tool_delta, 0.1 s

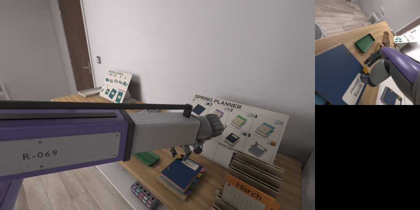R 101 458 509, 5 99 11, -84 -2 55, 32, tips 15 24 122, 24 71 123, 6 71 123, -8 31 78, -18 32 70. Base. Camera 517, 0 38 92, 100 -1 0

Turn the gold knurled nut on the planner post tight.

R499500506495502458492t501509498i500497500m500496499r500500500l500500500 B500500500
